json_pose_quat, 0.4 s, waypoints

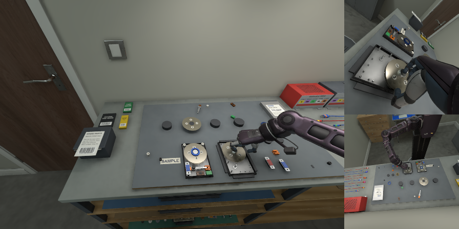R 436 -300 874, 1 -1 -100, 25 97 0, 26, tips 13 12 91, 13 66 92, 5 37 57, -9 35 51, -19 33 46. Base. Camera 134 -7 1368, 73 -3 -68, -5 -100 0
{"arm": {"position": [0.436, -0.300, 0.874], "rotation": [0.007, 0.127, 0.992, -0.002], "gripper": 0.026, "thumb": [0.013, 0.012, 0.091], "index": [0.013, 0.066, 0.092], "middle": [0.005, 0.037, 0.057], "ring": [-0.009, 0.035, 0.051], "little": [-0.019, 0.033, 0.046]}, "base": [0.000, 0.000, 0.000]}

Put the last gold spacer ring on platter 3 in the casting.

{"arm": {"position": [0.436, -0.300, 0.883], "gripper": 0.025, "thumb": [0.013, 0.014, 0.090], "index": [0.013, 0.065, 0.092], "middle": [0.005, 0.036, 0.062], "ring": [-0.009, 0.034, 0.055], "little": [-0.018, 0.033, 0.047]}}
